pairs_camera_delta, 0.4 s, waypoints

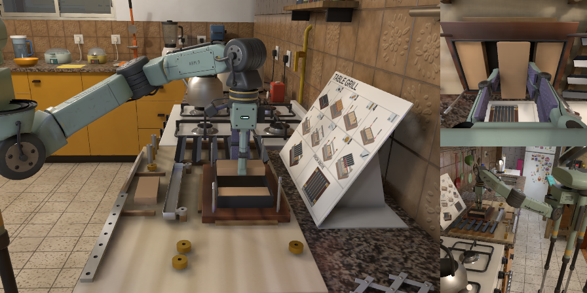R 49 38 839, -1 94 34, -3 -34 94, 49. Base. Camera 401, 1 -94 -34

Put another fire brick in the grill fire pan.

position x=+1 y=+8 z=+3 grip=-9 | base forward=+0 left=+0 turn_left=+0.0
